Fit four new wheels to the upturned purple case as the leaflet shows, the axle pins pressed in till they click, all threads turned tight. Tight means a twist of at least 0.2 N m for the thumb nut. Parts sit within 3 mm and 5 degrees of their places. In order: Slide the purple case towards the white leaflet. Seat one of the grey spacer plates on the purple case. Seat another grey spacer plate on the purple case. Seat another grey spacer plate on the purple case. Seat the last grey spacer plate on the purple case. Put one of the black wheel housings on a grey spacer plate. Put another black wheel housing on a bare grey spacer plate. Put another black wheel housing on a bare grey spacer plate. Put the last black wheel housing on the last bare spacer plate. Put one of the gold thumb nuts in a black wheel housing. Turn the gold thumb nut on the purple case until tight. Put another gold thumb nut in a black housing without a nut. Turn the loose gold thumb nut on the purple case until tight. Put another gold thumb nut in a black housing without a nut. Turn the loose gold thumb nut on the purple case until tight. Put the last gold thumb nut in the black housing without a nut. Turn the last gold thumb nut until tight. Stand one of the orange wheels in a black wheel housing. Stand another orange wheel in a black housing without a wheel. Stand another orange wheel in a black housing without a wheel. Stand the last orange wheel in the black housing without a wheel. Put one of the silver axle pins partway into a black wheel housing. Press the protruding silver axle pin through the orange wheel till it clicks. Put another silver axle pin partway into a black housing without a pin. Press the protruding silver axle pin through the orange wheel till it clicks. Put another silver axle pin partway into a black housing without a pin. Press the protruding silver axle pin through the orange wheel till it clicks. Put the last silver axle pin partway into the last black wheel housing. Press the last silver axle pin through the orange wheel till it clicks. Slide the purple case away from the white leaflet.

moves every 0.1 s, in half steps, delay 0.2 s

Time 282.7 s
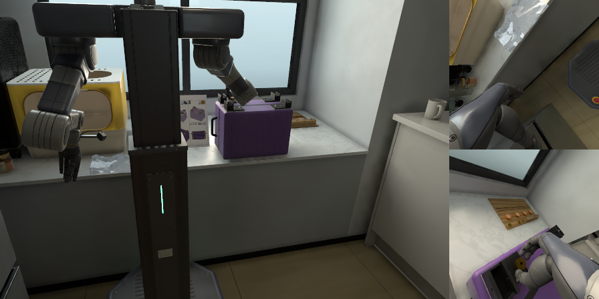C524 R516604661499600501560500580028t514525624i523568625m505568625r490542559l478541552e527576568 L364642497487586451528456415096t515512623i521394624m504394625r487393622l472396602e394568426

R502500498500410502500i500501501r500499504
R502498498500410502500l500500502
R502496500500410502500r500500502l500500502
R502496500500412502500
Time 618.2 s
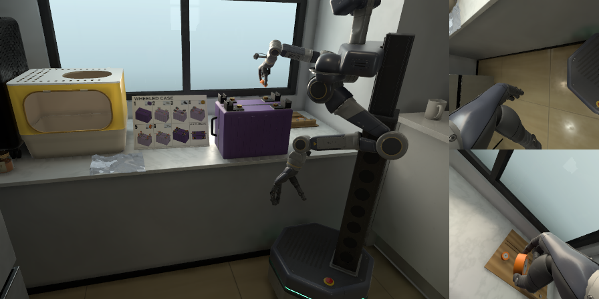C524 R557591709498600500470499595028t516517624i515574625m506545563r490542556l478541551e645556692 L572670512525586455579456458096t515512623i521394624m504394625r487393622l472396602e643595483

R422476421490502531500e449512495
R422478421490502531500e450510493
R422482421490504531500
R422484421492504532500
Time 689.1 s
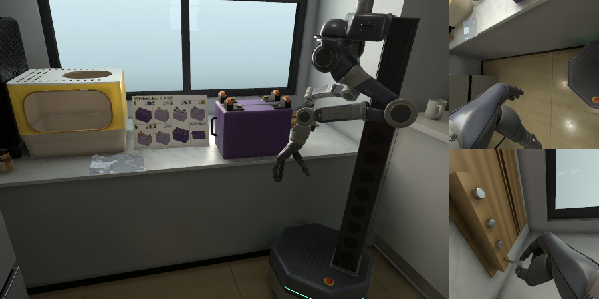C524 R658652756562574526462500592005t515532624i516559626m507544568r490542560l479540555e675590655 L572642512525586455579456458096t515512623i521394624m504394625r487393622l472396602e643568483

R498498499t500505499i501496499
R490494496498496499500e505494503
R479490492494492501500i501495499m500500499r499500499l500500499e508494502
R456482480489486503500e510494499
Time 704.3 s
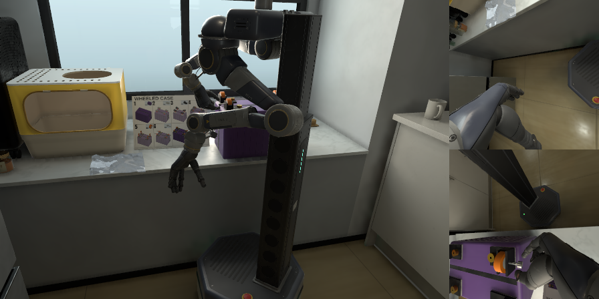C524 R495602619566541563511578438017t515524624i515570625m506544573r490540565l478539558e506529653 L475642488524586455579456457096t515512623i521394624m504394625r487393622l472396602e546568458

R486494492r500500501
hold
hold
R503500499
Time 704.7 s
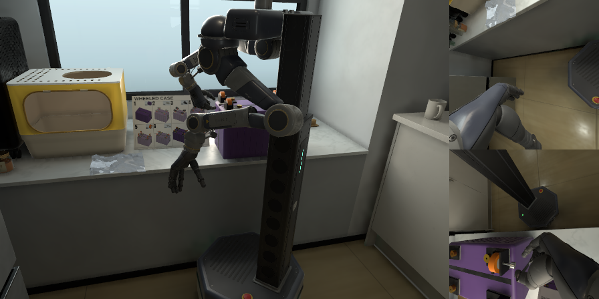C524 R492601617566541563511578438017t515524624i515569625m506543574r490540566l479539559e503529650 L475643488524586455579456457096t515512623i521394624m504394625r487393622l472396602e546568458

hold
R496498500499502502500t500491500i500508500
R485494498496506507500t500483500i500517500
R465488495490514513500t500476500i500523500
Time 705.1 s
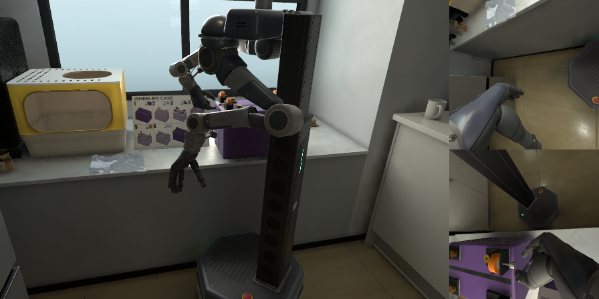C524 R491601617566541562510578438019t515523625i515571625m506543574r490540566l479539559e503529650 L475643488524586455579456457096t515512623i521394624m504394625r487393622l472396602e546568458

R444480492483524520500i500517500
R426474491481532528500e516488512
R416472489480536533500
R411472489481538535500
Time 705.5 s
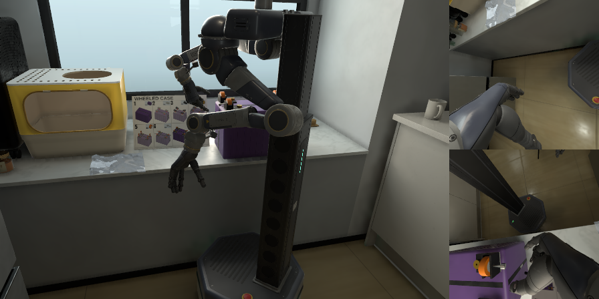C524 R480598615568557546489570430054t515500625i515594626m506543574r490540566l479539559e505528652 L475643488524586455579456457096t515512623i521394624m504394625r487393622l472396602e546568458

R412472487482540538500
R412470487485540540500e516496512
R411470486489540542500e519488511
R411472486492540544500
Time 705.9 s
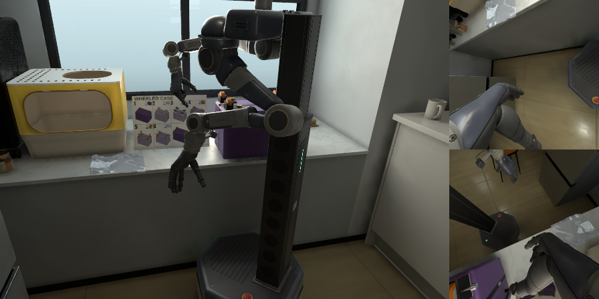C524 R459592611558579518450552431055t515499624i515594626m506543574r490540566l479539559e509527655 L475642488524586455579456457096t515512623i521394624m504394625r487393622l472396602e546567458

R413472482495540544500
R414472481498538543500
R415474482502538543500e503480499
R420476482505538543500
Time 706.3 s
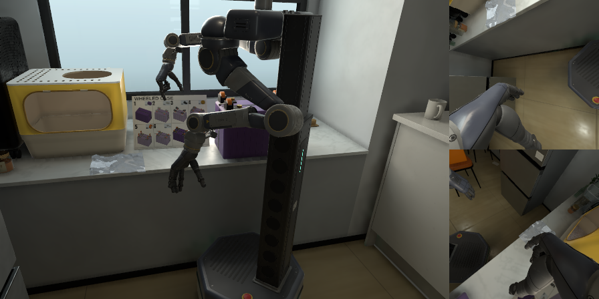C524 R439587607533594500419528449055t515499624i515594626m506543574r490540566l479539559e511526656 L475642488524586455579456457096t515512623i521394624m504394625r487393622l472396602e546568458

R427478482507534539500
R440482483505528531500
R461488488504518521500
R481494493504510512500
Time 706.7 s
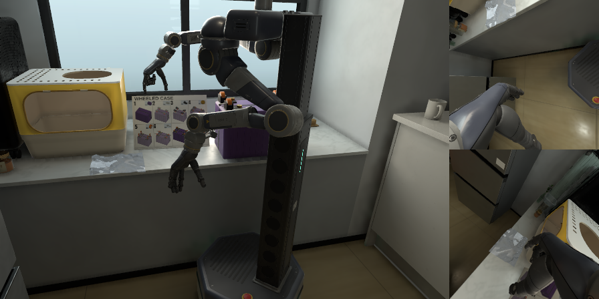C524 R420582603504600498404504474055t515499624i515594626m506543574r490540566l479539559e509520654 L475643488524586455579456457096t515512623i521394624m504394625r487393622l472396602e546568458

hold
R501500498
hold
R503500499
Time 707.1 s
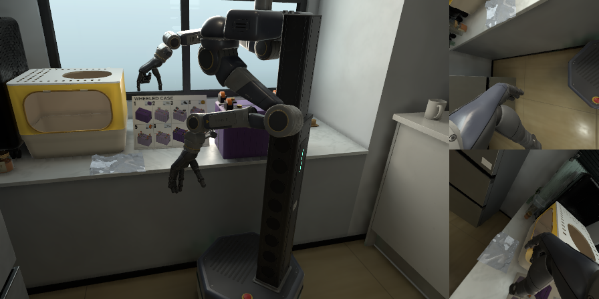C524 R418581603501600500403501476055t515499624i515594626m506543574r490540566l479539559e508519653 L475643488524586455579456457096t515512623i521394624m504394625r487393622l472396602e546568458

B498498500
B493493500
B486486500
B478479500
B471472500
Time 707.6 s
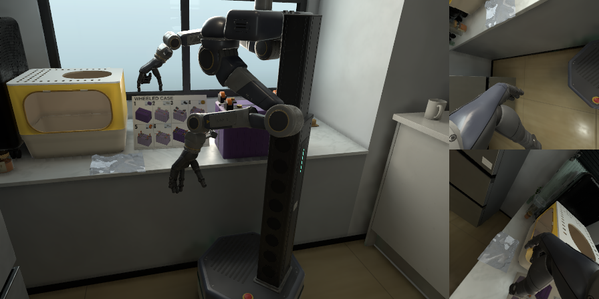C524 R420582603501600500403501476055t515499624i515594626m506543574r490540566l479539559e512519654 L477643489525586455579455457096t515512623i521394624m504394625r487393622l472396602e550568459

B466466499
B461461499
B457457499
B454454500
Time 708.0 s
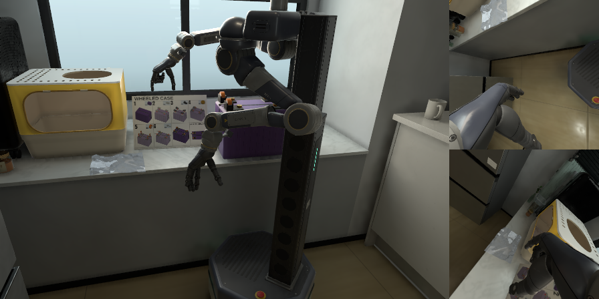C524 R439581608501600500403501476055t515499624i515594626m506543574r490540566l479539559e532519659 L496642493524586455579456457096t515512623i521394624m504394625r487393622l472396602e570568464

B453453500
B453453500
B453455499
B455457499
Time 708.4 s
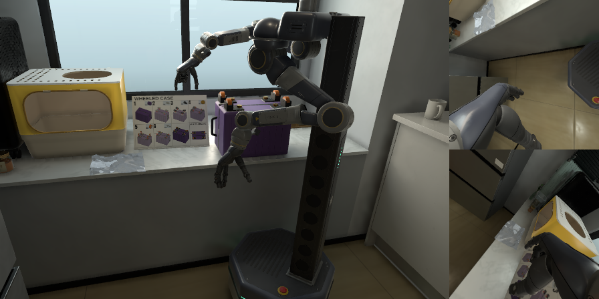C524 R467581615501600500403501476055t515499624i515594626m506543574r490540566l479539559e560519666 L523642500524586455579456457096t515512623i521394624m504394625r487393622l472396602e597568471

B459460499
B464464500
B470469500
B476476500
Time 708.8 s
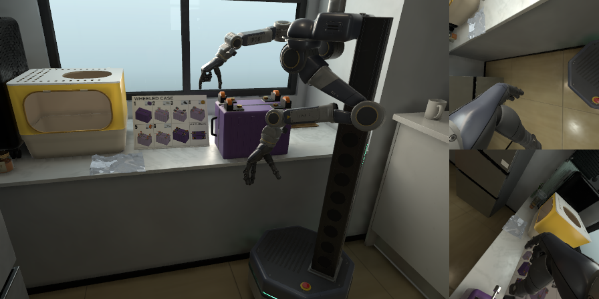C524 R493581621500600500403500477055t515499624i515594626m506543574r490540566l479539559e585519671 L549642507524586455579456457096t515512623i521394624m504394625r487393622l472396602e622568477

B483483500
B490490500
hold
hold
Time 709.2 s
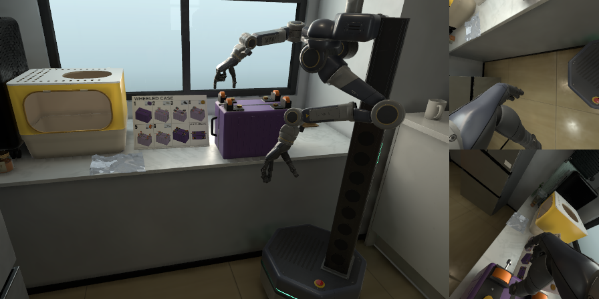C524 R506581625500600500403500477055t515499624i515594626m506543574r490540566l479539559e596519674 L562642510524586455579456457096t515512623i521394624m504394625r487393622l472396602e633568480

hold
hold
hold
hold
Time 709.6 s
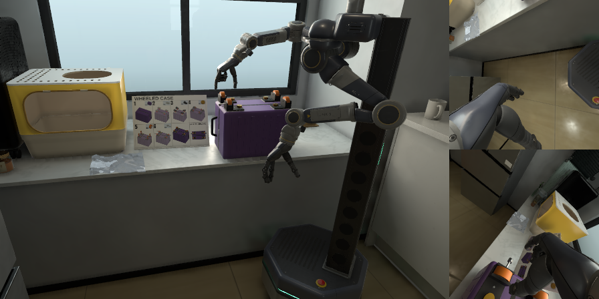C524 R505582624501600500403501477055t515499624i515594626m506543574r490540566l479539559e596519674 L562643510524586455579455457096t515512623i521394624m504394625r487393622l472396602e633568480

hold
hold
hold
hold
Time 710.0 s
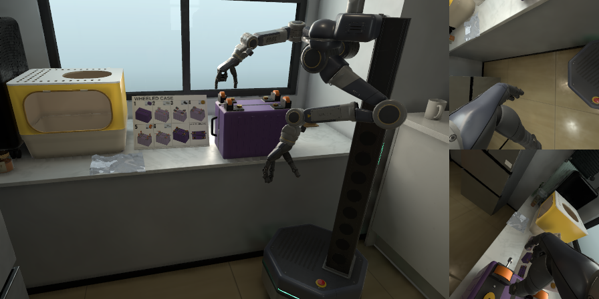C524 R506581625501600500403501477055t515499624i515594626m506543574r490540566l479539559e596519674 L562642510524586455579456457096t515512623i521394624m504394625r487393622l472396602e633568480

R503500499
R504504498
R504514498
R503522495
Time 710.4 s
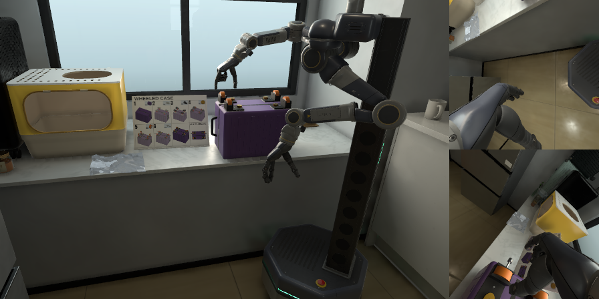C524 R506582625501600500403501477055t515499624i515594626m506543574r490540566l479539559e596519674 L562643510524586455579456457096t515512623i521394624m504394625r487393622l472396602e633568480

R503526495
R503524495
R503516495
R502508497
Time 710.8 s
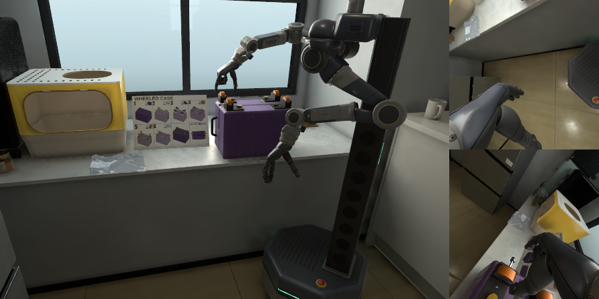C524 R506587624501600500403501477055t515499624i515594626m506543574r490540566l479539559e595522674 L562643510524586455579456457096t515512623i521394624m504394625r487393622l472396602e633568480

hold
hold
hold
hold
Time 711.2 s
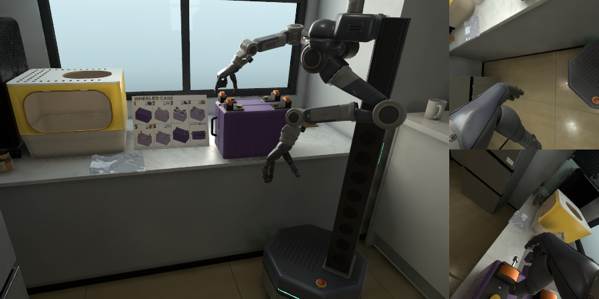C524 R506589623501600500403501477055t515499624i515594626m506543574r490540566l479539559e595523674 L562643510524586455579456457096t515512623i521394624m504394625r487393622l472396602e633568480

hold
R502508501
R503520502
R503534502e497510498
R502540504
R501538503501502503500
R502532501
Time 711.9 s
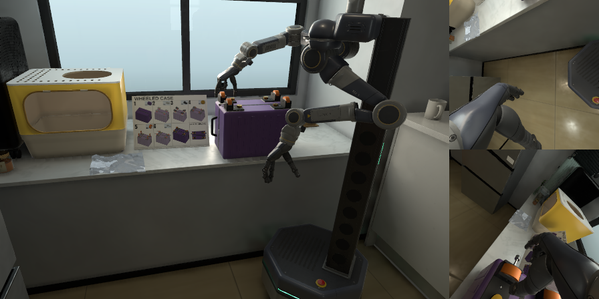C524 R506594624501600500403501477055t515499624i515594626m506543574r490540566l479539559e594525674 L562643510524586455579456457096t515512623i521394624m504394625r487393622l472396602e633569479

R503528499500500500500
R503520499
R503514499
R503510499
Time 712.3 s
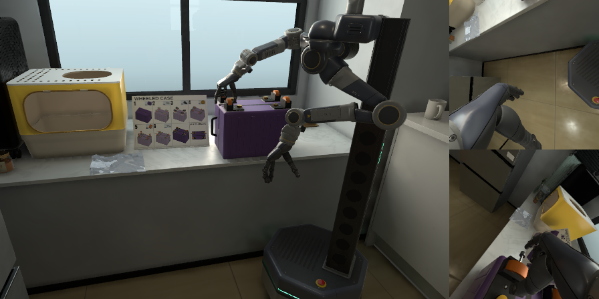C524 R506601624500600500403500477055t515499624i515594626m506543574r490540566l479539559e593529674 L562643510524586455579456457096t515512623i521394624m504394625r487393622l472396602e633568479

hold
hold
hold
hold
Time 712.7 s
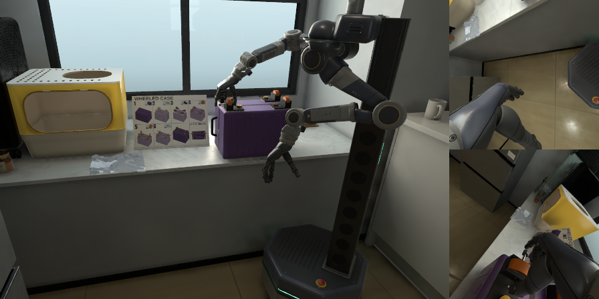C524 R506603624500600500403500477055t515499624i515594626m506543574r490540566l479539559e593530674 L562643510524586455579456457096t515512623i521394624m504394625r487393622l472396602e633568479

hold
Rt500508500i500492500
Rt500512500i500489500
Rt500511500i500489500
Rt500510500i500489500
Rt500503500i500497500
Rt501515499i501488499m500500498r500500498l500500499
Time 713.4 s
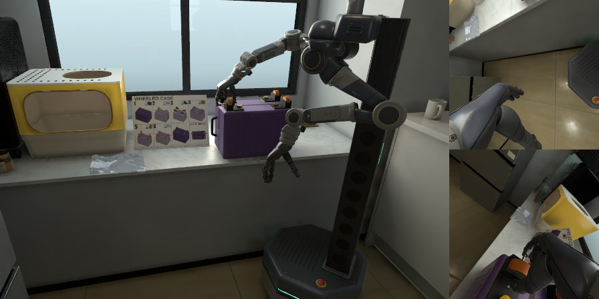C524 R506603624500600500403500477041t515507625i515584626m506543574r490540566l479539559e593530674 L562643510524586455579456457096t515512623i521394624m504394625r487393622l472396602e633569479

Rt502529496i503476496m500500497r500500497l500500497
Rt503537492i504468492m500500497r500500497
Rt503537492i503471493m500500497r500500497l501500498
Rt503541489i503466490m500500497r500500497l501501498
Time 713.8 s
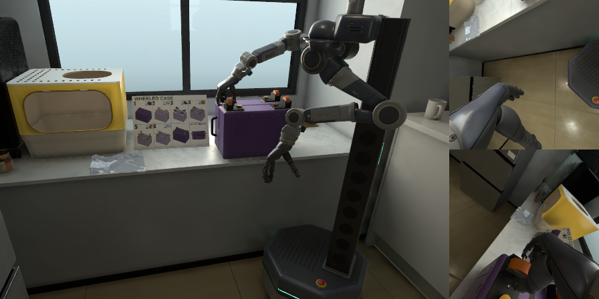C524 R507603624500600500403500477036t515510624i516578625m506543571r490540564l479540557e594530674 L562642510524586455579456457096t515512623i521394624m504394625r487393622l472396602e633569479

Rt503541489m500500497r500500497l501501498
Rm500500497r500500497l500500498
Rt504540489m500500497r500500497l500500498
Rm500500497l500500498
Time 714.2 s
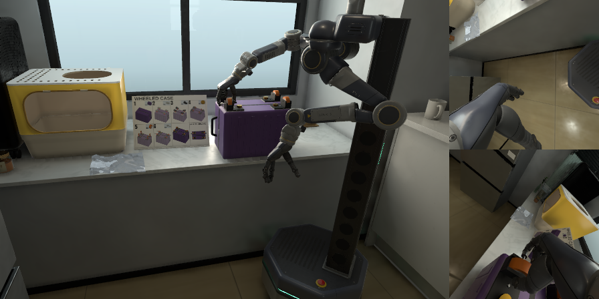C524 R507603624500600500403500477034t515511625i516577625m506543568r490540560l479540554e594530674 L562642510524586455579456457096t515512623i521394624m504394625r487393622l472396602e633569480

Rm500500497r500501498l500501498
Rm500501498
Rl500501499
Rm500501499r499501499l500501499
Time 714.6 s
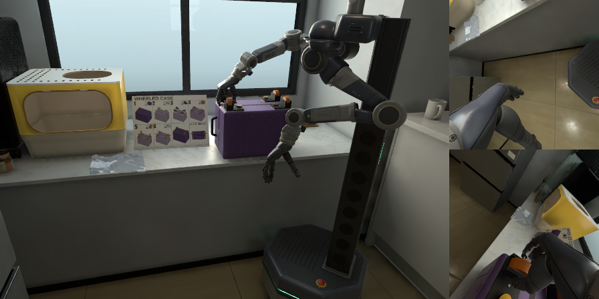C524 R507603624500600500403500477034t515511624i516577625m506544564r491541557l479541552e594530674 L562642510524586455579456457096t515512623i521394624m504394625r487393622l472396602e633569480

hold
Rr499501499
Rr500502499
hold
hold
hold
hold
hold
hold
Rt505540489
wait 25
Rt505540490
hold
R501498498i503468491
R504496498
R505496499t505541489
R507496500i504467490
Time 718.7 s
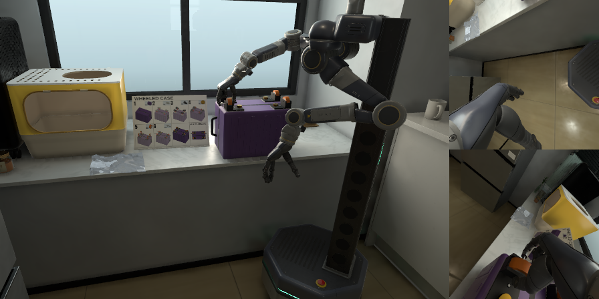C524 R507603624500600500403500477035t515512625i515577625m506545563r490543556l478542551e594530674 L562643510524586455579456457096t515512623i521394624m504394625r487393622l472396602e633569480

R508496498t506540489i504466490
R510496499t506539489
R508494498i502470491
R507494497i502475492
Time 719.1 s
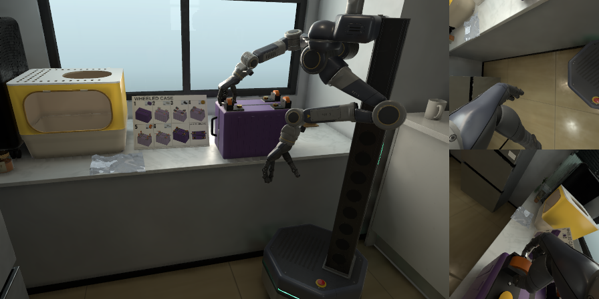C524 R508603625500600500403500477025t515517624i516571624m506545563r490543556l478542551e595530675 L562642510524586455579456457096t515512623i521394624m504394625r487393622l472396602e633568479

R507494497
hold
R505492499i504473491
hold
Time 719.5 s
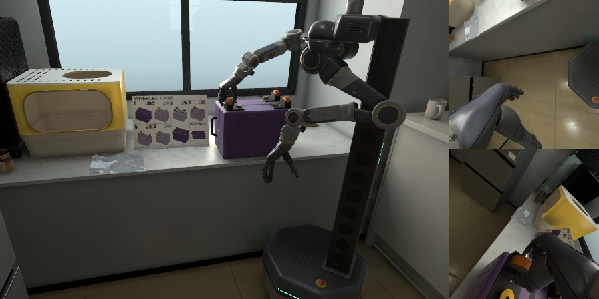C524 R509603624500600500403500477025t514519624i514572625m506545563r490543556l478542551e595530675 L562643510524586455579456457096t515512623i521394624m504394625r487393622l472396602e633568479

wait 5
Rt504517497i503485497
R504494498498500499500t500499500i500499500
Rt500499500i500501500
Rt500498500i499502500
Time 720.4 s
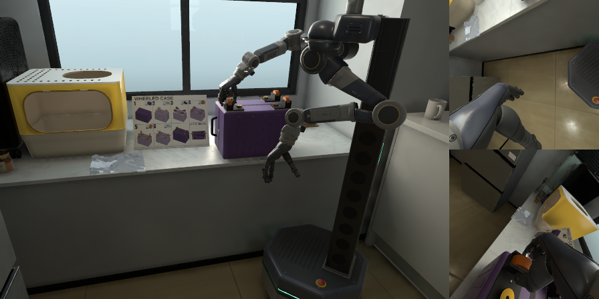C524 R509603624500600499403500476027t514518624i514574625m506545563r490543556l478542551e596530675 L562642510524586455579456457096t515512623i521394624m504394625r487393622l472396602e633568479

Rt500497500i500503500
R502498501t500492500i500507500m500499503r500499502l500499501
R502496501t501492500i501510500m500499506r500496504l501497503
R502490501502500501500t501495500i501505500r500499505l500499504e498486499
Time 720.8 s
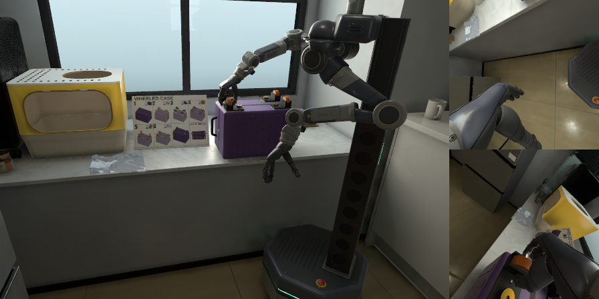C524 R509602624500600499403500477032t514514624i514578625m506544563r490543556l478542551e596530675 L562643510524586455579456457096t515512623i521394624m504394625r487393622l472396602e633568479

R503478499t501499500m500500506r500499503l500499503
R503468499m500500506r500501504l500501504
R503456499r500500504l501499504
R501448498l501499504
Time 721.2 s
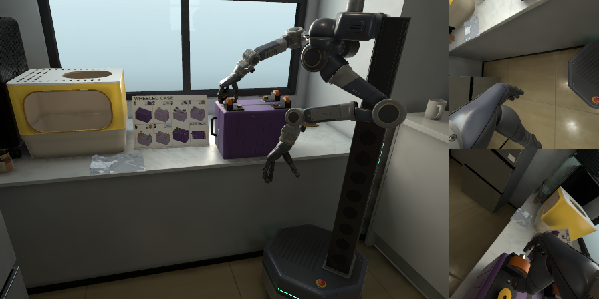C524 R509598624500600500403500477039t515510624i515584625m506543572r490541561l478540556e596526676 L562643510524586455579456457096t515512623i521394624m504394625r487393622l472396602e633567480

R503456499r500500502
R503470499e504482500
R503484499r500499501e501488498
Rr500499501e498494496
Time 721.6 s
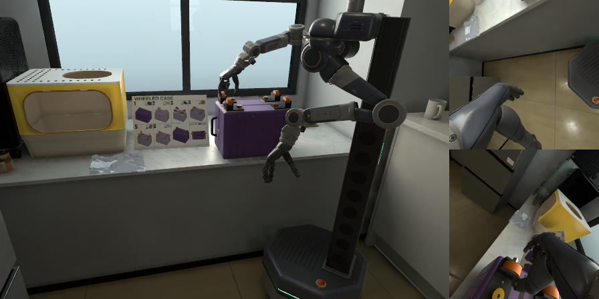C524 R509589624500600500403500477039t515510624i515584625m506544574r490541565l479539559e597522676 L562643510524586455579456457096t515512623i521394624m504394625r487393622l472396602e633568480

hold
hold
R508498514502504501500t500504500i500495500
R518496532503510502500t500512500i500487500
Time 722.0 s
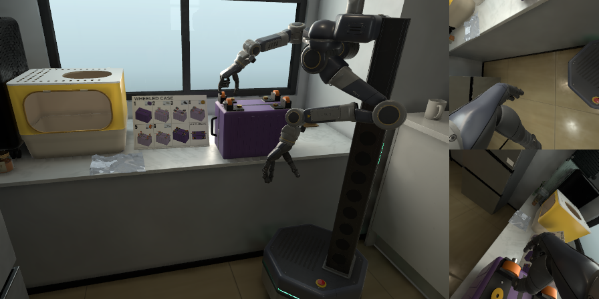C524 R509589624500600500403500477039t515510624i515584625m506544574r490540566l479539559e597521676 L562642510524586455579456457096t515512623i521394624m504394625r487393622l472396602e633568480

R535496558504518500500
R548496580506522501500t500510500i500495500e556474527
R557498592509526501500t500502500i500496500
R559502596509528501500t500502500
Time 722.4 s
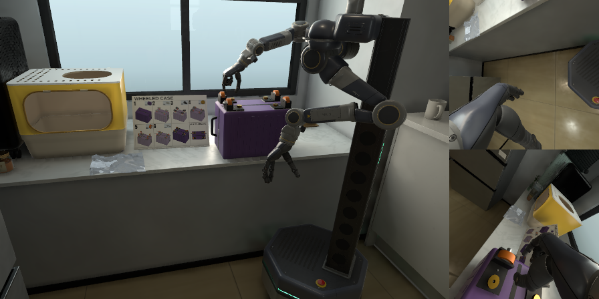C524 R515588636499600504401500488022t515521624i515572625m506544574r490540566l479539559e606518680 L562643510524586455579456457096t515512623i521394624m504394625r487393622l472396602e633568480

R562506595507528500500e569482520
R565506594508528498500t501514497i502487497m500500498r500500498l500500498e570486519
R568506597510528499500t500504499i500496499m500500501r499500500l500501500e576516522
R573510597510528499500t501512497i501488497m500500498r500500498l500501499e582518519
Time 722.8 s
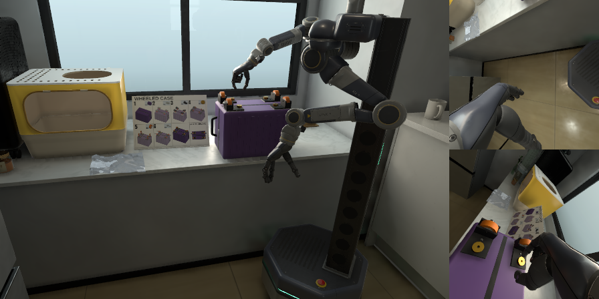C524 R529589657501600510400500510014t515526624i516567625m507544573r490540565l479539559e621514685 L562642510524586455579456457096t515512623i521394624m504394625r487393622l472396602e633568480

R574512595508528498500t500494502i499507502m500500501r500500501l500500501e582526514
R574512591509526496500e578528509
R575514589509526496500t499492502e571514503
R579516587509526496500r500500501e568502496
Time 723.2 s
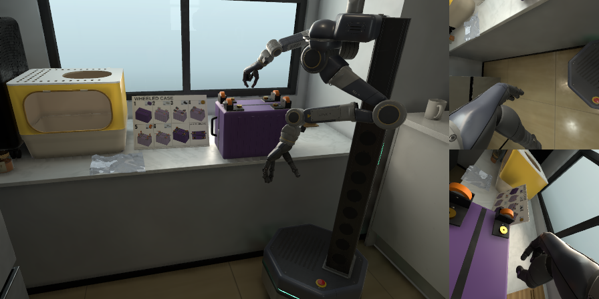C524 R545592679504599516405499530013t515527624i515566625m507544573r490540565l478539559e639520688 L562642510524586455579456457096t515512623i521394624m504394625r487393622l472396602e633568480

R580518585508526495500e562502493
R583520584508528495500e563504491
R585522583508528495500e556502489
R586524579508526495500e557504487
